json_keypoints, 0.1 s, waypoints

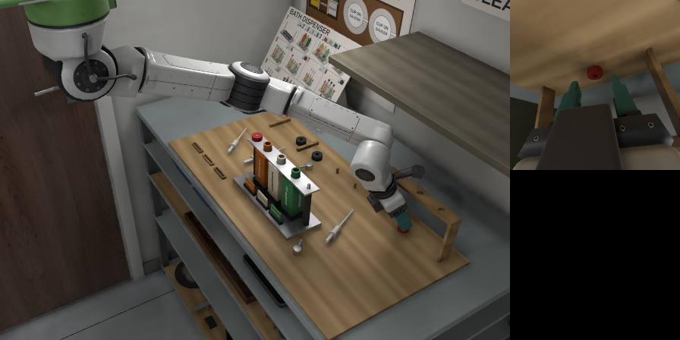R 963 -295 59, 49 -13 -87, 26 97 0, 51. Base. Camera 154 -934 950, 41 68 -61, 86 -51 0
{"arm": {"points": [904.5, -279.9, 162.5, 953.7, -329.3, 58.6, 971.8, -260.9, 58.8]}, "base": [0.0, 0.0, 0.000]}

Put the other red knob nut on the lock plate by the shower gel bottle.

{"arm": {"points": [920.0, -283.2, 139.0, 969.3, -332.6, 35.1, 987.3, -264.2, 35.3]}, "base": [0.0, -0.1, 0.000]}
